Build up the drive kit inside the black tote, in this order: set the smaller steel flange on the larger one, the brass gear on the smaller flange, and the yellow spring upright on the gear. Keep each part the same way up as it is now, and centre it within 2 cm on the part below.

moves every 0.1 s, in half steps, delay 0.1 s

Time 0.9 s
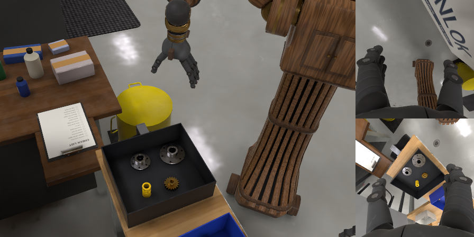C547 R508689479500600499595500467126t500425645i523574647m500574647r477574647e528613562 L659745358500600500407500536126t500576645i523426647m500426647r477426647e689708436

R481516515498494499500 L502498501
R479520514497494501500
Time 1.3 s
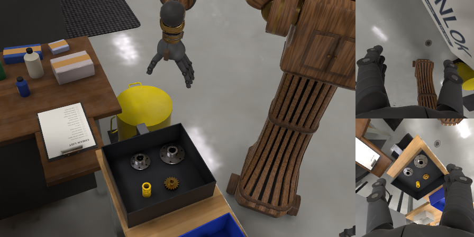C547 R504692482500600497596499471126t500425645i523574647m500574647r477574647e524623567 L660745358500600500407500536126t500576645i523426647m500426647r477426647e689708436

R480530512497492501500
R481530510498494504500
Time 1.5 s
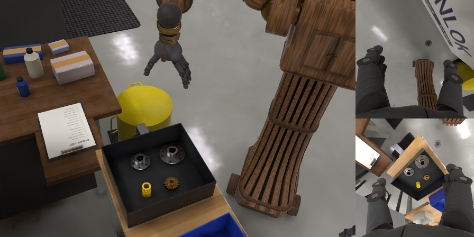C547 R501696484500600495597499475126t500425645i523574647m500574647r477574647e522631569 L659745358500600500407500536126t500576645i523426647m500426647r477426647e689708436

R482534509498494504500 L500500500
R486536506497492501500
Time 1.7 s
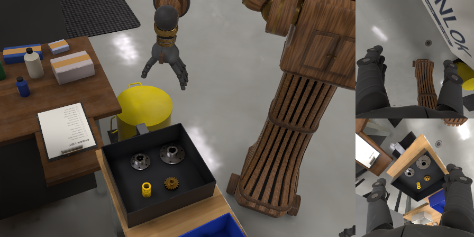C547 R499699485499600495597500477126t500425645i523574647m500574647r477574647e520638571 L659745358500600500407500536126t500576645i523426647m500426647r477426647e689708436

R487538503497492501500
R488542501496492503500e489586503
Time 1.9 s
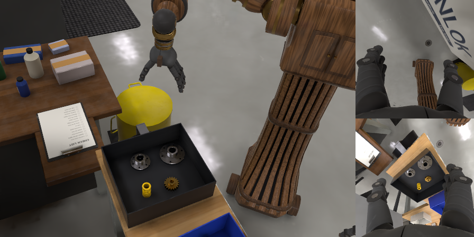C547 R497704485499600493598499481126t500425645i523574647m500574647r477574647e519646572 L659745358500600500407500536126t500576645i523426647m500426647r477426647e689708436

R491542495496492503500e494596499 Le500500500
R496542491496492503500e497588492
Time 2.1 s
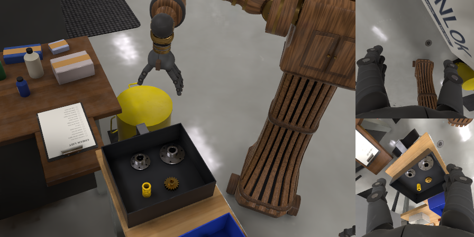C547 R497708485499600492599500483126t500425645i523574647m500574647r477574647e519658572 L659746358500600500407500536126t500576645i523426647m500426647r477426647e689709436

R499542488498494504500e502582488
R503544486497494501500
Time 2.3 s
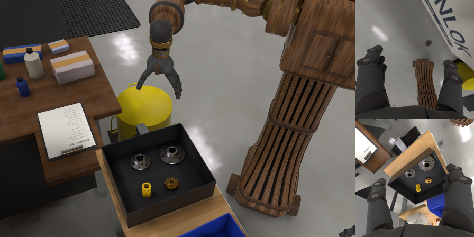C547 R496713484498600491599500486126t500425645i523574647m500574647r477574647e519667571 L659746358500600500407500536126t500576645i523426647m500426647r477426647e689709436

R506538480497494501500
R511538479499494502500
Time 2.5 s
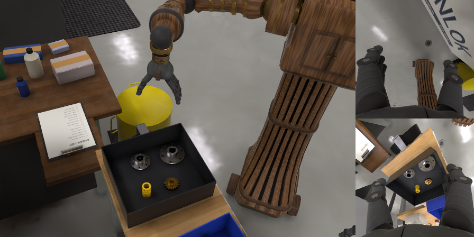C547 R496717482498599490599500488126t500425645i523574647m500574647r477574647e519675569 L659745358500600500407500536126t500576645i523426647m500426647r477426647e689708436

R513536475499494502500
R514534473497494501500
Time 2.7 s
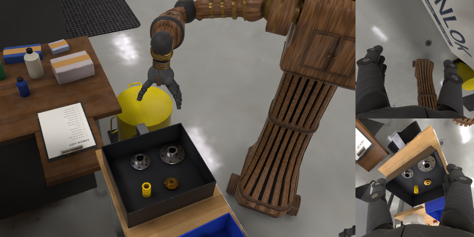C547 R498723478498599489600501491126t500425645i523574647m500574647r477574647e521684565 L659745358500600500407500536126t500576645i523426647m500426647r477426647e689708436

R516530472497494501500
R518526473499496502500
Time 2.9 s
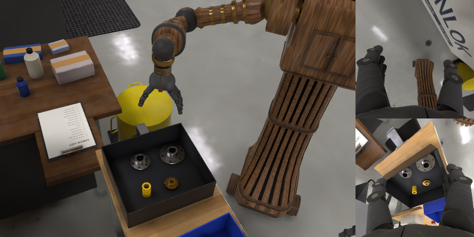C547 R499725476498599488600501493126t500425645i523574647m500574647r477574647e523691561 L659745358500600500407500536126t500576645i523426647m500426647r477426647e689708436

R518524473499496502500
R518520473497496501500
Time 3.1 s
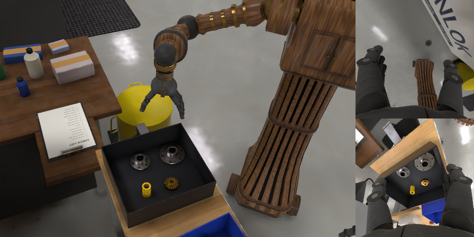C547 R501729472498599488600501495126t500425645i523574647m500574647r477574647e525697557 L659745358500600500407500536126t500576645i523426647m500426647r477426647e689708436

R520518474498496499500
R518516478500496500500
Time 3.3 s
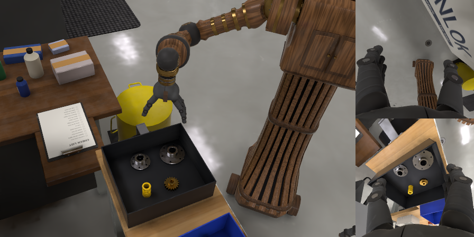C547 R503731470498599487600501496126t500425645i523574647m500574647r477574647e527702554 L659745358500600500407500536126t500576645i523426647m500426647r477426647e689708436

R516512481
R515508483497498501500
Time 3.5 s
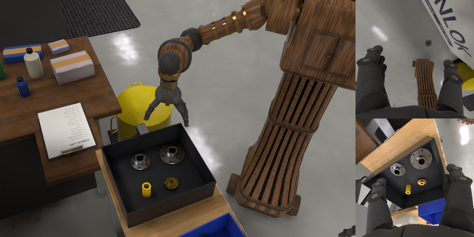C547 R505732467499599487600501497126t500425645i523574647m500574647r477574647e529705551 L659745358500600500407500536126t500576645i523426647m500426647r477426647e689708436

R513506484 L500500500
R512506486500498500500
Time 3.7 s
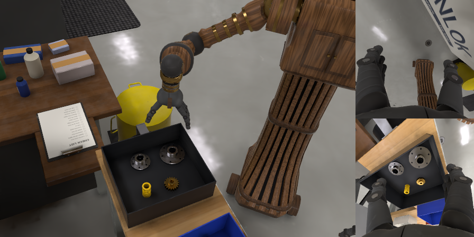C547 R506733465498599486600501498126t500425645i523574647m500574647r477574647e530707550 L659745358500600500407500536126t500576645i523426647m500426647r477426647e689708436

R507504490 L500498500
R505502496
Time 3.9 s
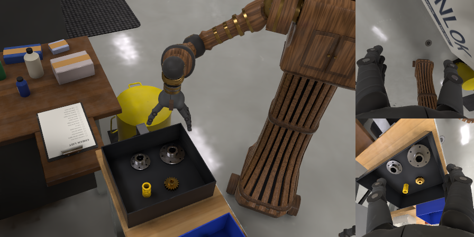C547 R507734464499599487600501499126t500425645i523574647m500574647r477574647e531709547 L659745358500600500407500536126t500576645i523426647m500426647r477426647e689708436

R502500501 L499498502
hold
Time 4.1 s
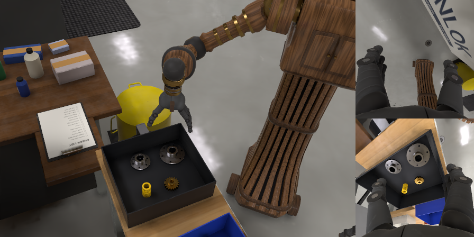C547 R508734463499599487600501499126t500425645i523574647m500574647r477574647e531709547 L659745358500600500407500536126t500576645i523426647m500426647r477426647e689708436

hold
hold
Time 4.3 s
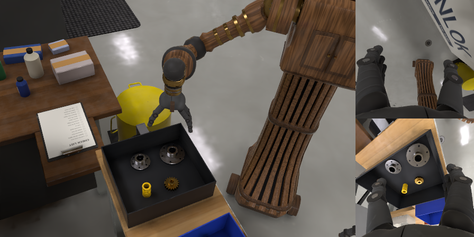C547 R507734464498599487600501499126t500425645i523574647m500574647r477574647e531709547 L659745358500600500407500536126t500576645i523426647m500426647r477426647e689708436

R486512493501500498500t500504500i500496500m500496500r500496500 L500500500
R471524487504500497500t500512500i500488500m500488500r500488500
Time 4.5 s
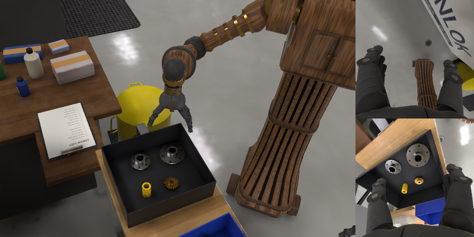C547 R507734463499599487600501499126t500425645i523574647m500574647r477574647e532710546 L659745358500600500407500536126t500576645i523426647m500426647r477426647e689708436

R465532484505500496500
R463536481505500496500t500510499i500489499m500489499r500489499 L500500500
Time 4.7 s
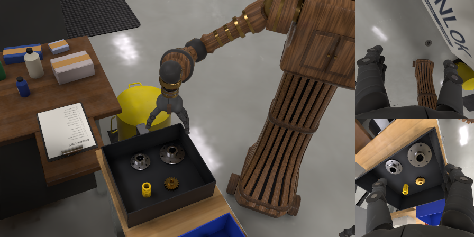C547 R502739461501599489600499499113t500434646i523564647m500564647r477564647e533711542 L659745358500600500407500536126t500576645i523426647m500426647r477426647e689708436

R461538480506500497500t500507499i500490499m500490499r500490499
R462536482506500497500t500506500i500489500m500489500r500489500
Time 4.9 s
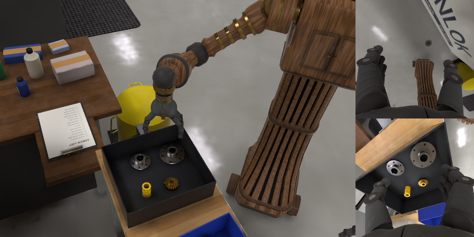C547 R499742460503600490600497499105t500437645i523560647m500560647r477560647e535712536 L659745358500600500407500536126t500576645i523426647m500426647r477426647e689708436

R462534482505500496500t500506500i500488500m500488500r500488500
R460536482504500497500t500507500i500487500m500487500r500487500
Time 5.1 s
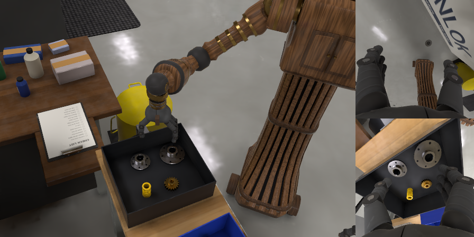C547 R495746458505600493600495499096t500440645i523553646m500553646r477553646e536712531 L659745358500600500407500536126t500576645i523426647m500426647r477426647e689708436

R460536482505500498500t500508500i500488500m500488500r500488500
R460536482505500498500t500509499i500489500m500489500r500489500
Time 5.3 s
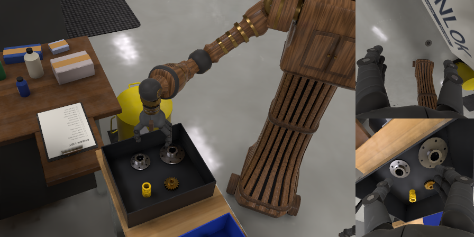C547 R489751455507600495600493499082t500445645i523544646m500544646r477544646e536711525 L659745358500600500407500536126t500576645i523426647m500426647r477426647e689708436

R460536482504500497500t500509499i500495500m500495500r500495500
R460534482504500497500t500510500i500496500m500496500r500496500
